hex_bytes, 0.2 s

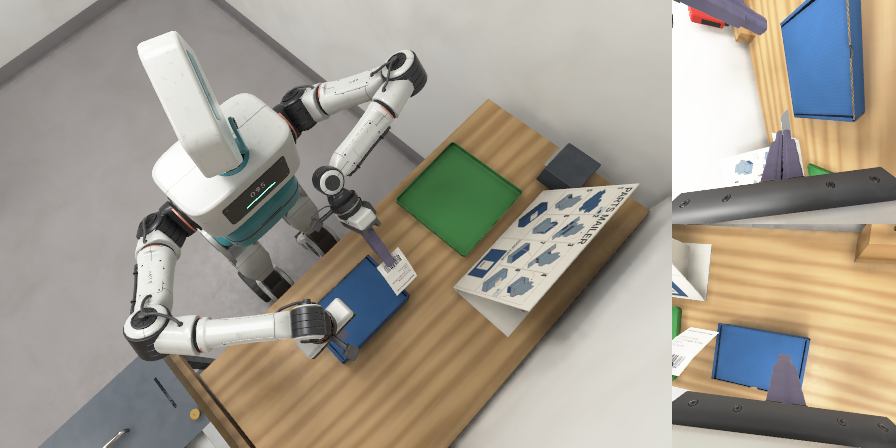R -72 1037 108, 17 99 2, -71 14 -69, 0. L 46 1015 284, 52 67 -54, -45 75 49, 0. Base. Camera 1212, -8 93 35, 100 8 0

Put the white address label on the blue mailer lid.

800800800800800800FEFB228928008B48047E7FF4800800800
